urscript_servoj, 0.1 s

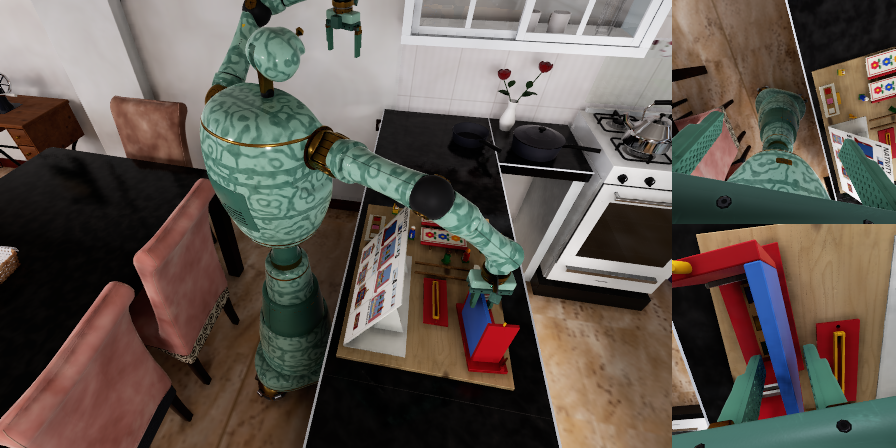R joints 43 107 -93 82 -78 53 93, 135 -698 192, 0 0 -100, -60 80 0, 37. L joints 139 12 -108 68 -91 128 -172, 425 71 654, 4 0 -100, 0 -100 0, 110. Torso joints 565. Base. Camera -599 -796 1071, 55 49 -68, 66 -75 -1
servoj([0.7570, 1.8737, -1.6274, 1.4342, -1.3567, 0.9254, 1.6151]) # right
rq_move(169) # right
servoj([2.4344, 0.2153, -1.8802, 1.1832, -1.5948, 2.2288, -3.0085]) # left
rq_move(0) # left
set_torso([0.565])
set_base([0.000, 0.000, 0.0000])

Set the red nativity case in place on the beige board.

servoj([0.7556, 1.8563, -1.6421, 1.4224, -1.3474, 0.9033, 1.6208]) # right
set_base([0.000, 0.000, 0.0001])
